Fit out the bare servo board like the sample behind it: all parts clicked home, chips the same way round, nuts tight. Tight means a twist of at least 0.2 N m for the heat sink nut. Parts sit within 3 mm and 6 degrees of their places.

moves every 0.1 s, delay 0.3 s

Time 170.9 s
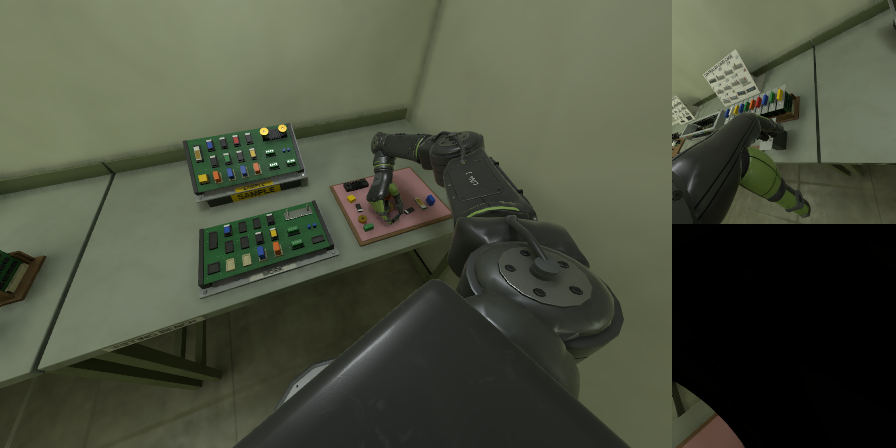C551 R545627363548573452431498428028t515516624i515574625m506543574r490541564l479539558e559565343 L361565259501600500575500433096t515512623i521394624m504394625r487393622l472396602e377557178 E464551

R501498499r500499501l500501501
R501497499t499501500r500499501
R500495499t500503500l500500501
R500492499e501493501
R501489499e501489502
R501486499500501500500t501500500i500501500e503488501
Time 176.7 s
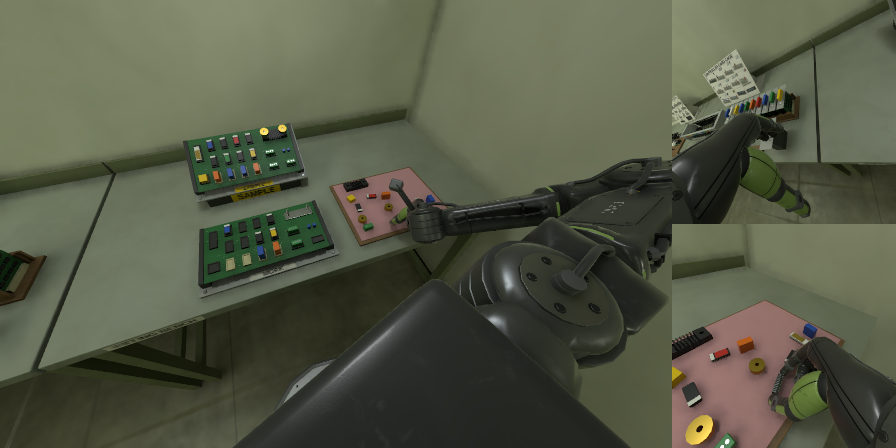C551 R547624361469587538574498567016t516525624i515568625m506544574r490540565l479539559e610555307 L361565259500600500575500433096t515512623i521394624m504394625r487393622l472396602e377557178 E464551

R496494504483500484500t501504499i500495499m500500497r500500497l500500498
R495494505483500484500t501504499i500496499m500500497l500500498
R495496505483500484500t501505499i501495499m500500497r500501498l500501498
R496500505483500484500t500504499i500497499
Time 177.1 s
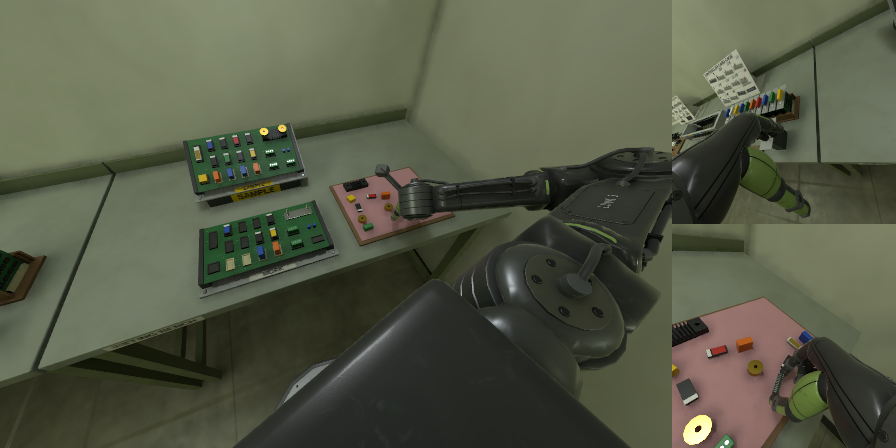C551 R547622362486597519574497567016t515525625i515569625m506544570r490540562l479539556e603553317 L361565259500600500575500433096t515512623i521394624m504394625r487393622l472396602e377557178 E464551

R495502505483500484500t500503499
R496504504484500484500
R497506503484500485500m500500501
R498507502483500485500
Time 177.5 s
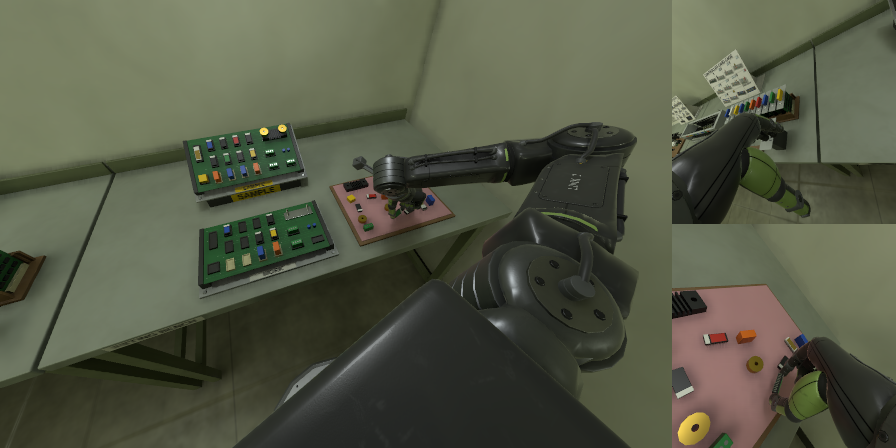C551 R545621363513599490573497568016t516525624i515569625m506544567r490541560l478541554e590551330 L361565259500600500575500433096t515512623i521394624m504394625r487393622l472396602e377557178 E464551

R498507501484500485500e466500519
R499509501489499489500e473501514
R500510501494499494500
R501506499497500497500
